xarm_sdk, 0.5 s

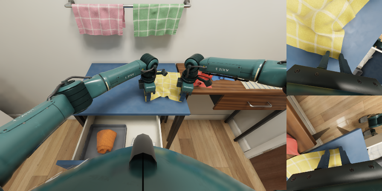R 531 -209 192, 0 0 -100, -97 23 0, 30. L 533 -25 191, -1 0 -100, -99 -17 1, 30. Base. Head 0 48. Camera 108 0 672, 67 0 -74, 0 -100 0
right.set_servo_cartesian([531.4, -208.9, 191.6, -179.8, 0.3, -103.3])
right.set_gripper_position(233)
left.set_servo_cartesian([533.2, -24.5, 190.5, 179.7, -0.1, -80.2])
left.set_gripper_position(232)
base.move(0.0, 0.0, 0.0)
head.move(-0.1, 48.0)

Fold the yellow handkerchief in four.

right.set_servo_cartesian([531.4, -208.8, 184.3, -179.8, 0.3, -103.2])
left.set_servo_cartesian([533.4, -24.5, 184.4, 179.7, -0.1, -80.3])
